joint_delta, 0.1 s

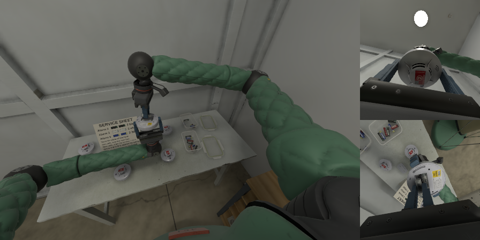R joints 85 33 -75 124 91 -97 20, 590 -3 409, 2 10 -99, -94 34 2, 13. L joints 57 30 -95 110 -125 -100 -84, 569 -1 378, 0 0 100, 0 -100 0, 99. Torso joints 754. Base. Head -17 42. Camera 145 -25 759, 70 -22 -68, -29 -96 0

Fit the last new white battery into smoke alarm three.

R496501498502495502499487 L500500500500500500500490 B500500500 E501500
